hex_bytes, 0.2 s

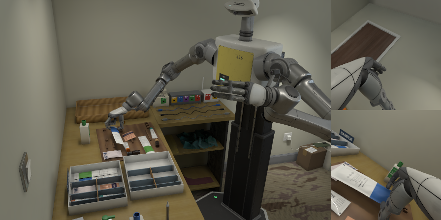R -303 861 1594, -18 97 -19, -91 -23 -34, 24, tips 15 21 122, 17 76 123, 7 47 73, -11 44 65. L 173 320 888, -94 2 33, 32 35 88, 104, tips 9 10 133, 25 -112 135, 7 -113 135, -11 -113 131. Base. Camera 930, 0 41 91, 100 -1 0

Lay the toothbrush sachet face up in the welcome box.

A4D7E07BD8567EA5D7E978008008008008008008008008008008027F0800800800800800800000800800800800800800800800800800800800800800800
